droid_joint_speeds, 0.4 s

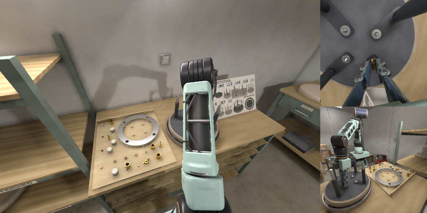R joints 19 47 -21 76 15 55 27, 553 -339 106, 5 -10 -99, 93 37 1, 17. Torso joints 350. Base. Camera 2 108 680, 75 -25 -61, -31 -95 0

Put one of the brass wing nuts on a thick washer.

[0.00, 0.00, 0.00, 0.01, 0.00, 0.00, 0.00, 0.77, 0.000, 0.000, 0.000, 0.000]
